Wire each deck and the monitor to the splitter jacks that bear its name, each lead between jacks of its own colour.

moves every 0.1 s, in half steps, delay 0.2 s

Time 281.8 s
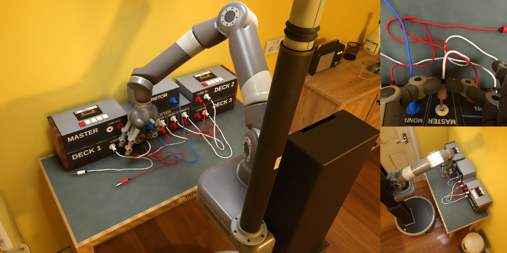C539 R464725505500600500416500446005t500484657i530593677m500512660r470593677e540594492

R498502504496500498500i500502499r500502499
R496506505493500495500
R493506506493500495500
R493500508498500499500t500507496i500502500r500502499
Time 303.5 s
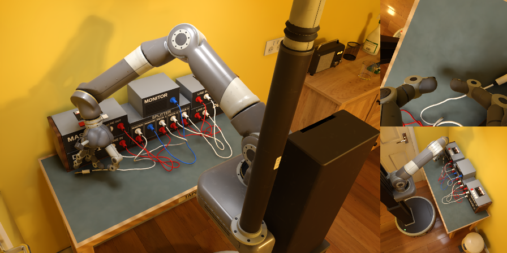C539 R432728462519594471416531544020t500477658i530625657m500521660r470624657e502610482

R500522500
R501516498
R502508494
R506502490
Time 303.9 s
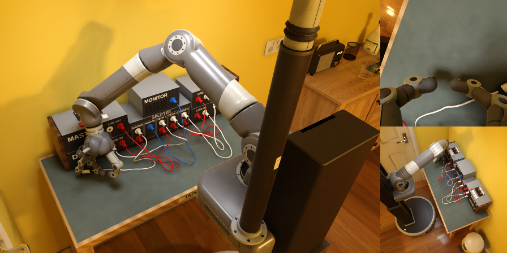C539 R432735462519594470416531545020t500477658i530625657m500521660r470624657e500613482

R509498482
R510498476
R514500467e506492500
R516500461
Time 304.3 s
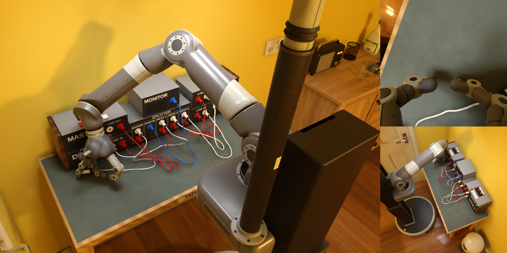C539 R434735459519594470416531545020t500477658i530625657m500521660r470624657e501611482

R519500458
R517498457
R515488463
R514478471
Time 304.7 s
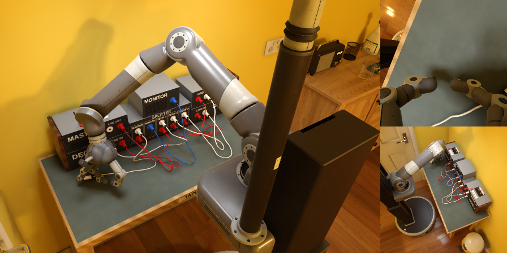C539 R437735451519594471416531545020t500477658i530625657m500521660r470624657e501609481

R513468479
R507462488
R504476495
R501492498
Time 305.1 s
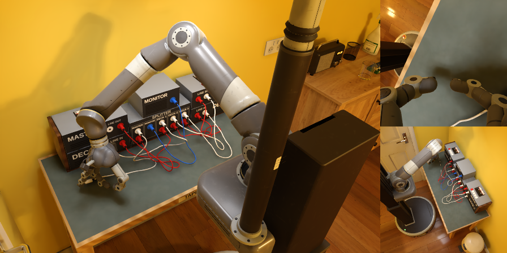C539 R440730445518594471416530545020t500477658i530625657m500521660r470624657e504602479

R500500500
hold
R500500500500498500500t500498500m500502500
R493496506501486503500
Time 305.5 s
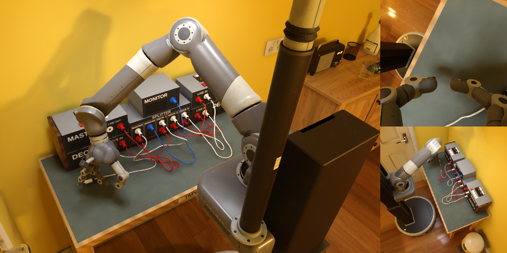C539 R440728445519594470416531545020t500477658i530625657m500521660r470624657e504602479

R487494512505470504500
R479496515508454507500
R473500519507440509500e476510486
R467502528508428512500e477512486
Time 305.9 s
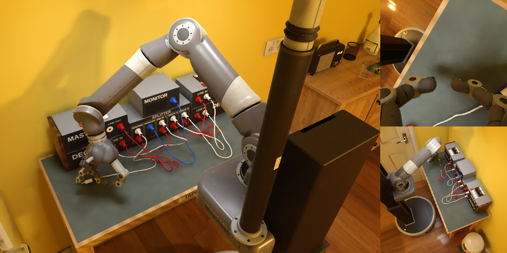C539 R438727446521595476409528531024t500476658i530625657m500523660r470624657e501602476

R466504531508420516500e480506485
R464502531506416518500e489502491
R463502532503414519500e496504498
R462504534499416519500e505506509
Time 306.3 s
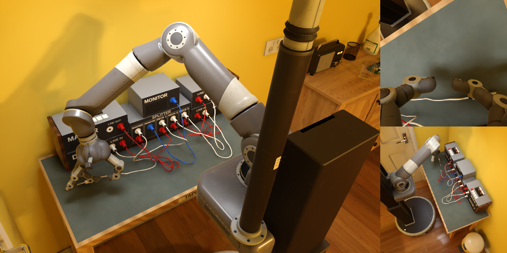C539 R431728453519598492404517477024t500476658i530625657m500523660r470624657e497604474

R465504533497416518500e510510517
R465502533495416517500e514516525
R465502533491418516500e516524530
R469506533491428511500e513530531
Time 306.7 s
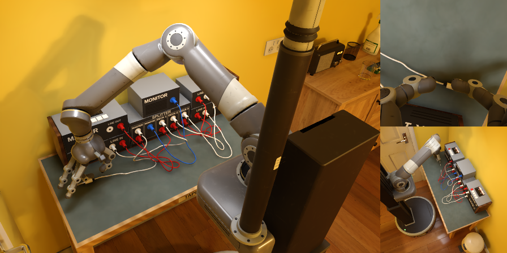C539 R422728460508600500437505423024t500476658i530625657m500523660r470624657e499607478

R473510528492438510500
R479510520493454508500
R486508514494468504500
R493504508497484503500
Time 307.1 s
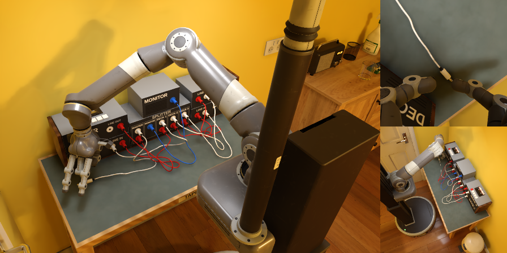C539 R416730467501600495485495401024t500476658i530625657m500523660r470624657e501614483

hold
hold
hold
R502510496500492500500
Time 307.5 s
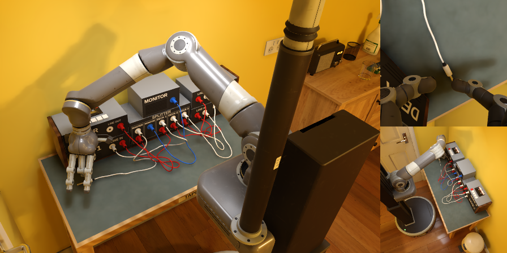C539 R414731468500600493495493400024t500476658i530625657m500523660r470624657e501615484

R502520494500484500500
R501528492500480500500
R502530490502476501500
R502536490502476501500
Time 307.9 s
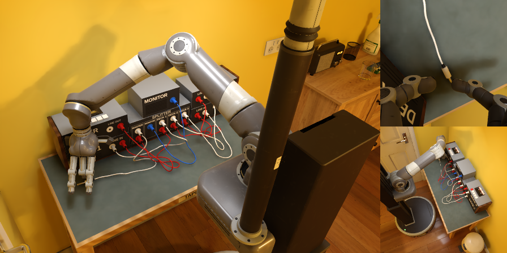C539 R414734467500600493503493400024t500476658i530625657m500523660r470624657e500618484

R501538492500480500500
R500534496500488500500
R501528498
R500520500
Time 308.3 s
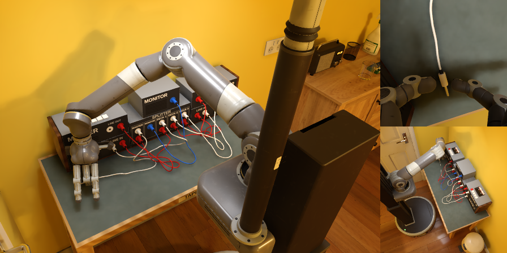C539 R415742465501600493519493402024t500476658i530625657m500523660r470624657e497622484

R501514503
R502508501
hold
hold
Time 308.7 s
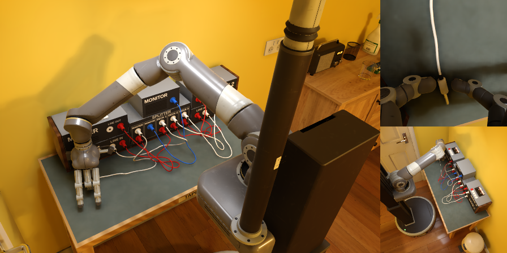C539 R415746465501600493520493402024t500476658i530625657m500523660r470624657e496624484

Rt500506500m500495500
hold
hold
Rt500503500m500495500
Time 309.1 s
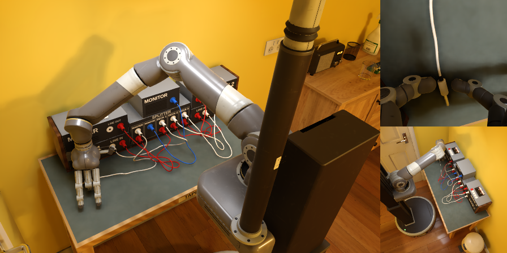C539 R415746465501600493520493402020t500477658i530625657m500521660r470624657e496624484

Rt500502500m500495500
Rt500503500
Rt500499500m500499500
Rt500505497i500497503m500491495r500497503
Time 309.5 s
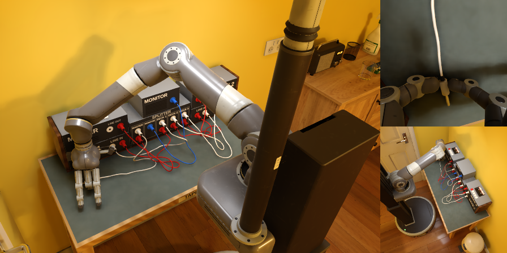C539 R415746465501600493520493402011t500481658i530625657m500515660r470624657e496624484

Rt500511493i500493506m500480488r500495505
Rt500517489i500493506m500474481r500493506
R500498500i500492506m500476484r500492506
R501494498t500517490i500492506m500475483r500492506
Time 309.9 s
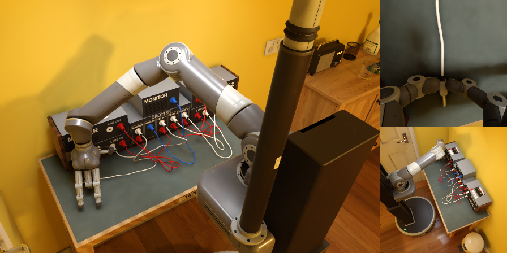C539 R415746465501600493520493402006t500483657i530621660m500512658r470622659e496624484

R502488496i500492506r500492506
R505478493i500492505m500474483r500492505e507490503
R509466493500504500500i500492505r500492505
R513454495500508500500i500492505r500492505
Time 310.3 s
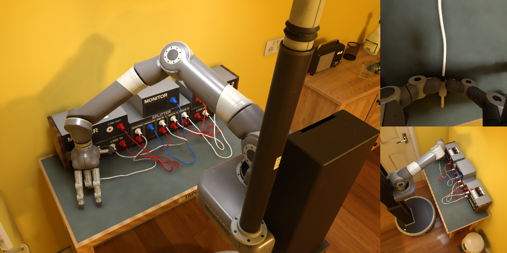C539 R415744465501600493520493402005t500484657i530612667m500513659r470612667e497623484

R516444502503516499500i500492505r500492505
R522442515504528500500i500492505m500474482r500492505
R531440525504540500500
R537436530507550499500
